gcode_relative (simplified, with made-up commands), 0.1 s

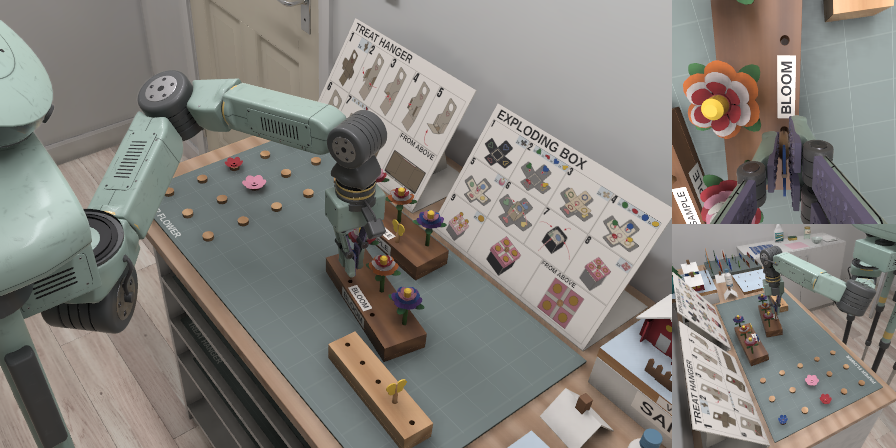R 634 -98 96, 0 0 -100, -98 18 0, 7. Base. Camera 78 -826 955, 44 62 -65, 82 -57 1

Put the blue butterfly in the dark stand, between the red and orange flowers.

G91 G1 X-0.6 Y0.6 Z-4.0 A0.0 B0.0 C-0.5 S8.2
